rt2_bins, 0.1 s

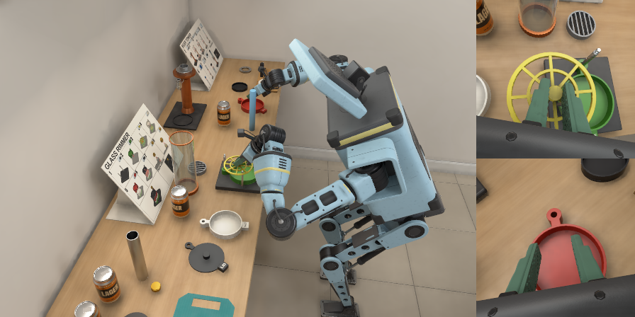R 561 -542 80, 61 -36 -71, -52 -85 -1, 39. L 531 119 169, 60 -18 -78, -27 -96 1, 16. Base. Camera 353 1287 1146, 12 -77 -63, -99 -15 0

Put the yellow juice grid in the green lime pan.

0 128 128 128 128 128 128 165 125 110 126 128 127 121 255 128 128 128
